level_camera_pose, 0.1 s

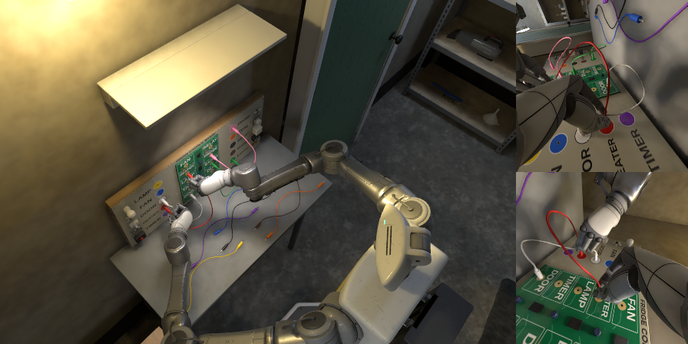R -167 1261 790, -64 47 61, -68 0 -73, 0, tips 17 40 135, 18 59 137, 7 47 80, -11 44 71. L -256 1369 703, -65 46 60, -68 -1 -73, 0, tips 17 -39 135, 18 -63 136, 7 -47 80, -11 -44 72. Base. Camera 1492, 5 83 55, 100 -6 0
R458815448436547561432500427000t500500500i500500500m500500500r500500500 L436842426435546560432499427000t500500500i500500500m500500500r500500500 B500500500

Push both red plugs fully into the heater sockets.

Rt502516495i502484494m500500496r500500497 Lt500501500i500506500
